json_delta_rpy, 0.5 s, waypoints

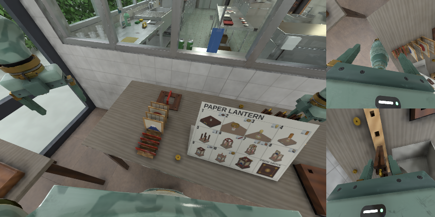R 474 -594 968, -1 -1 -100, -98 20 1, 42. L 349 364 1137, 0 0 -100, 57 -82 0, 110. Base. Camera 129 6 1409, 64 5 -77, 8 -100 0

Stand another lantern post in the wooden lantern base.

{"right": {"position": {"x": -0.2, "y": -0.2, "z": -2.1}, "grip": 0.01}, "left": {"position": {"x": 0.0, "y": 0.1, "z": -0.1}}}
